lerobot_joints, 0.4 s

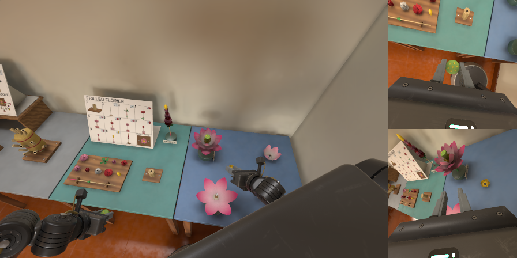R joints -33 16 6 122 -13 -33 -133, 372 -324 949, 81 8 -59, -17 -91 -37, 26. L joints 22 40 -45 122 -72 -53 -84, 401 197 959, 36 -26 -90, -58 -82 1, 29. Torso joints 945. Base. Head -24 50. Camera 120 -31 1636, 59 -26 -77, -41 -91 0
{"right_j1.pos": -33.1, "right_j2.pos": 16.3, "right_j3.pos": 5.8, "right_j4.pos": 122.1, "right_j5.pos": -13.2, "right_j6.pos": -32.9, "right_j7.pos": -133.1, "right_grip.pos": 23, "left_j1.pos": 21.5, "left_j2.pos": 40.2, "left_j3.pos": -45.1, "left_j4.pos": 122.3, "left_j5.pos": -72.1, "left_j6.pos": -52.6, "left_j7.pos": -84.1, "left_grip.pos": 26, "t1.pos": 945.0, "forward.pos": 0.0, "left.pos": 0.0, "turn_left.pos": 0.0, "pan.pos": -24.1, "tilt.pos": 50.0}

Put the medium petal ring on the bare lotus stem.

{"right_j1.pos": -37.7, "right_j2.pos": 8.9, "right_j3.pos": 9.8, "right_j4.pos": 119.4, "right_j5.pos": -8.4, "right_j6.pos": -28.1, "right_j7.pos": -126.8, "right_grip.pos": 23, "left_j1.pos": 21.5, "left_j2.pos": 40.2, "left_j3.pos": -45.0, "left_j4.pos": 122.2, "left_j5.pos": -72.0, "left_j6.pos": -52.6, "left_j7.pos": -84.3, "left_grip.pos": 0, "t1.pos": 945.1, "forward.pos": 0.0, "left.pos": 0.0, "turn_left.pos": 0.0, "pan.pos": -24.0, "tilt.pos": 50.1}
